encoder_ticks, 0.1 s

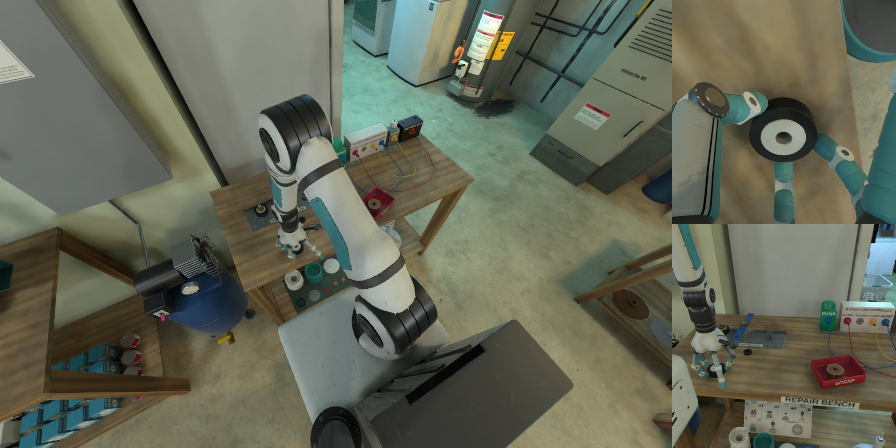R joints -9 48 115 0 18 -99, 503 71 861, 0 0 -100, -31 95 0, 54, tips 0 -36 147, 113 -37 129, 21 28 148, -21 28 147, -112 -36 129. Torso joints 812. Camera 5 154 1746, 49 -26 -83, -47 -88 0
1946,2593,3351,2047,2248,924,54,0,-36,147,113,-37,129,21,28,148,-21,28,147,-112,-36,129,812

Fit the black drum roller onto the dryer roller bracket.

1946,2572,3359,2047,2261,923,38,0,-22,141,109,-36,133,13,18,142,-14,18,142,-109,-35,132,812
